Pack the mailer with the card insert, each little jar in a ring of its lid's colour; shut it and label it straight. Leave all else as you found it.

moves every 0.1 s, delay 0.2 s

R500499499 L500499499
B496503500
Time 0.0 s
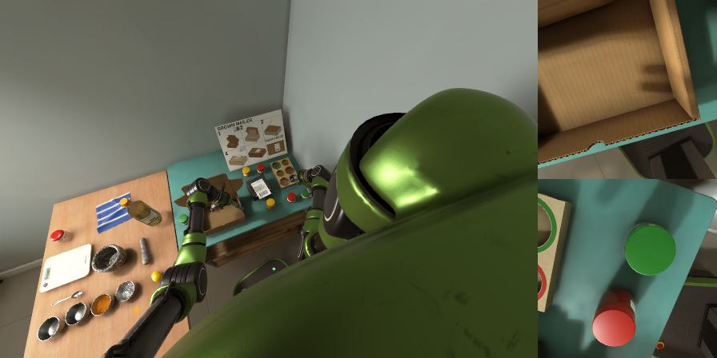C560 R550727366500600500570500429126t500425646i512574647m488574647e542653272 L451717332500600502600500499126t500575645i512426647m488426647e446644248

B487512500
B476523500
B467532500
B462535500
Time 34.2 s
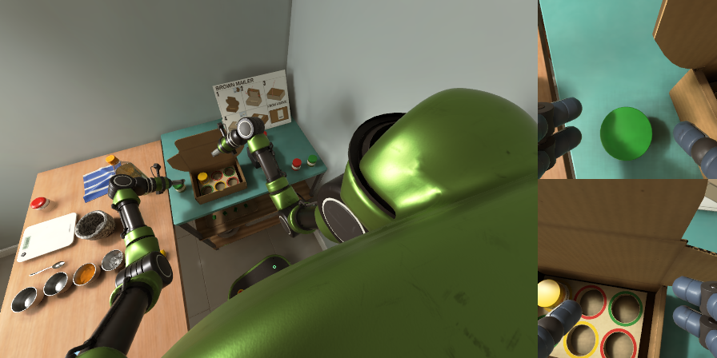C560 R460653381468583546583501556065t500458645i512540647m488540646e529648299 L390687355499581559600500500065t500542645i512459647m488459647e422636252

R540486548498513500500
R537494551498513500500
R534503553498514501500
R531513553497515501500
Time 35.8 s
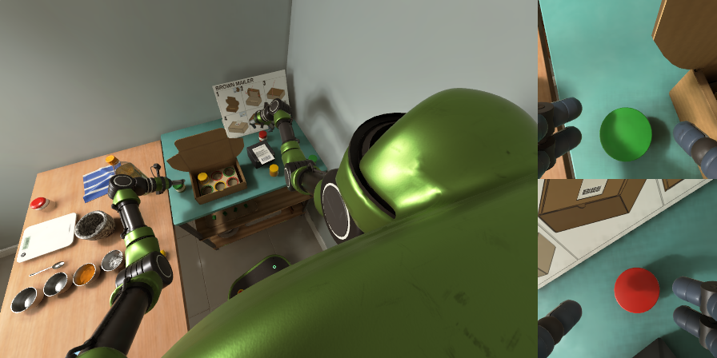C560 R495683439493592539599511492065t500458645i512540647m488540646e532632330 L390687355499581558600500500065t500542645i512459647m488459647e422636251

hold
hold
hold
hold
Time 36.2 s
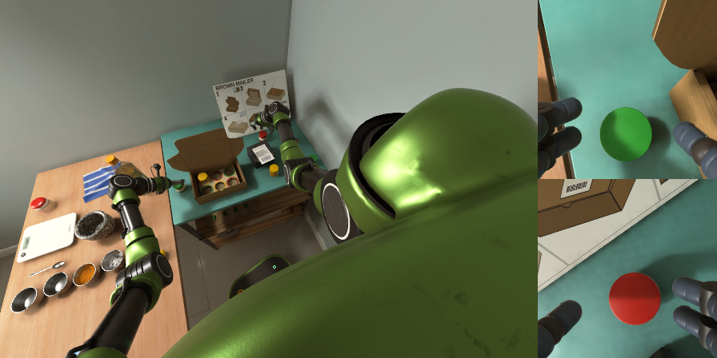C560 R495687440494592538599511488065t500458645i512540647m488540646e531631331 L390687355499581559600500500065t500542645i512459647m488459647e423636251

hold
hold
R499498498
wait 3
L500505498
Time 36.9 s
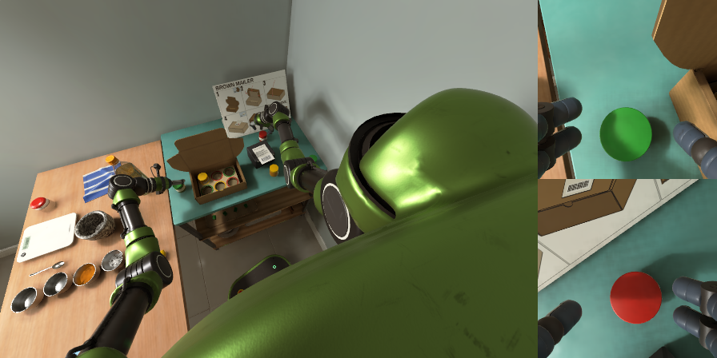C560 R495687440494592538599511488065t500458645i512540647m488540646e531631331 L390687355499581559600500500065t500542645i512459647m488459647e422636251

L500511498500500499500
L501516498
L500517499t500496500i500504500m500504500
L500516498t500488500i500512500m500512500
L500514498t500488500i500512500m500512500
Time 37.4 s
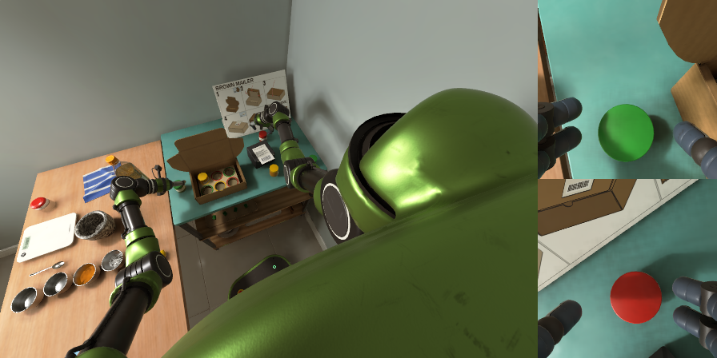C560 R495687440494592538599511488065t500458645i512540647m488540646e531631331 L390691355500581558600500500065t500542645i512459647m488459647e422636252

L501512498t500496500i500503500m500503500
L500509499t500496499i500504499m500504499
L500506499t500491498i500507499m500507499
L500502499t500486497i500511498m500511498
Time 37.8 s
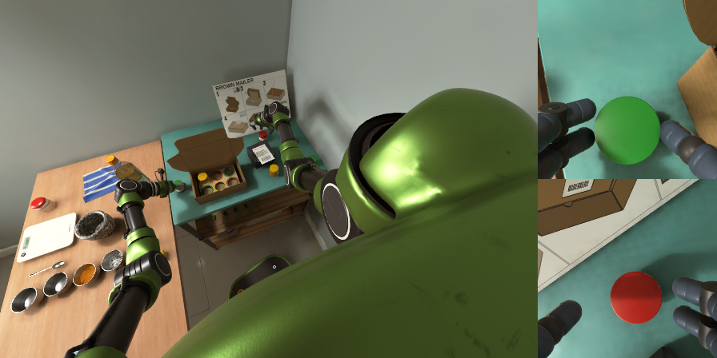C560 R495687440494592538599511488065t500458645i512540647m488540646e531631331 L390696355500581558600500500045t500532645i512469647m488469647e422635252

hold
Lt500488497i500510498m500509498
Lm500510498
L500498499
L500490498
L501480498
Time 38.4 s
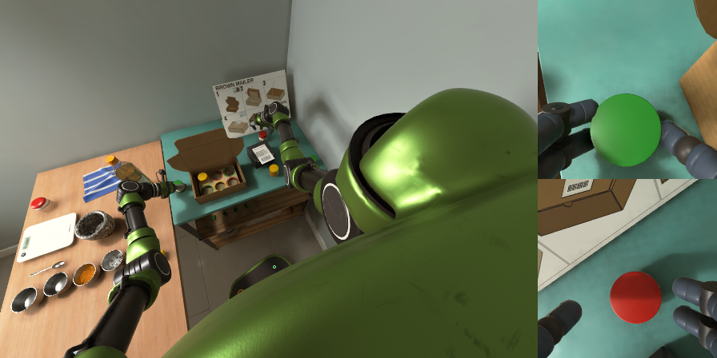C560 R494687440494592538599511488065t500458645i512540647m488540646e531631331 L390698355500581559600500500039t500528645i512472646m488472646e421635253

L503467498
L508459498501502500500
L520454498500504500500
L532454499500506500500
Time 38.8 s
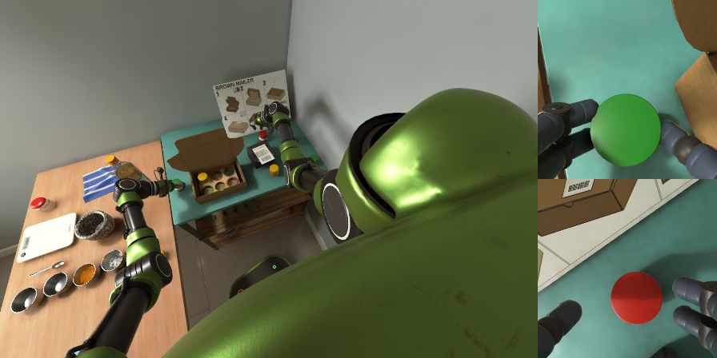C560 R495687440495592538599511488065t500458645i512540647m488540646e532631331 L391692355500581558600500501039t500528645i512472646m488472646e423636251

R500499499 L544462505500507499500
L551471513500507499500
L556481520500506499500
L558489523500505500500
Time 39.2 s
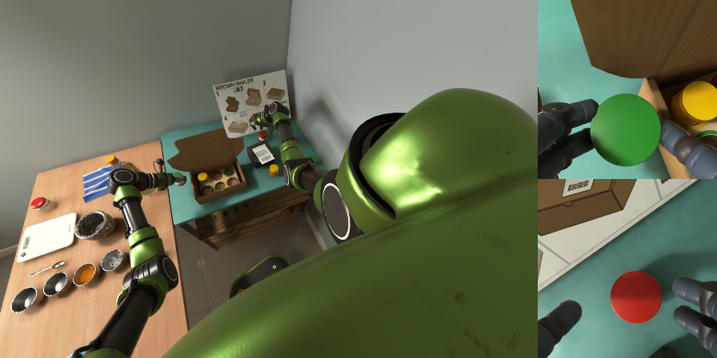C560 R495687440495592538599511488065t500458645i512540647m488540646e531631331 L400677355503581558600500495039t500528645i512472646m488472646e427639250

L559497523501504500500
L559501522501503500500
L559505522501502500500
L557507522
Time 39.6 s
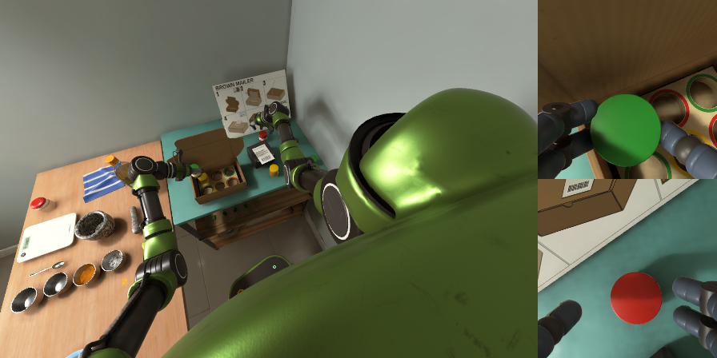C560 R494687440495592538599511488065t500458645i512540647m488540646e531631331 L421672363507581558599499488039t500528645i512472646m488472646e433638254

L551508521
L544508520
L532506517500501500500
L521503512
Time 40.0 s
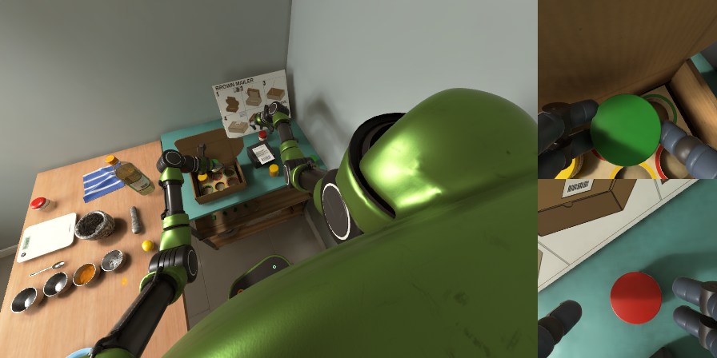C560 R494687440494592538599511488065t500458645i512540647m488540646e531631331 L441675372508581558599500486039t500528645i512472646m488472646e440637258

L510501506
hold
L500498499501500499500
L500498499
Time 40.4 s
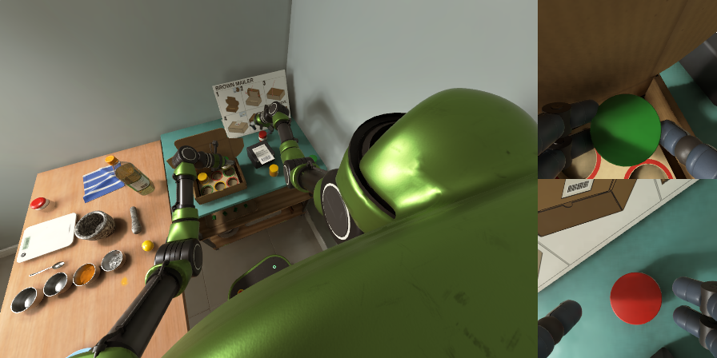C560 R494687440494592538599511488065t500458645i512540647m488540646e531631331 L450677377508581557599500486039t500528645i512472646m488472646e443635262

hold
L500500499
L500505498
L500512497
